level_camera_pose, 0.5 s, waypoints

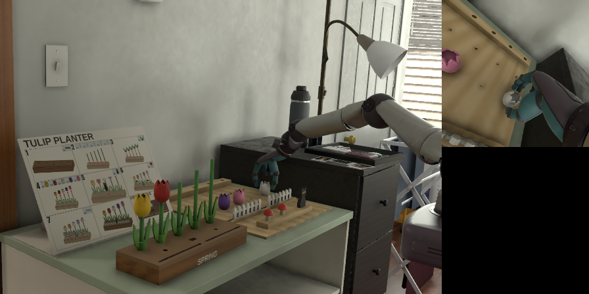R 179 448 1803, 0 100 0, -79 0 61, 45, tips 15 17 124, 24 77 125, 6 77 125, -10 40 66, -22 39 60. Base. Camera 495, 1 17 98, 100 -5 0
R545612701500600500421500561045t500500500i500500500m500500500r500500500l500500500 B500500500

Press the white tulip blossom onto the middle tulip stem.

R545613701500600500421500561035t500505500i500494500m500494500l500500499
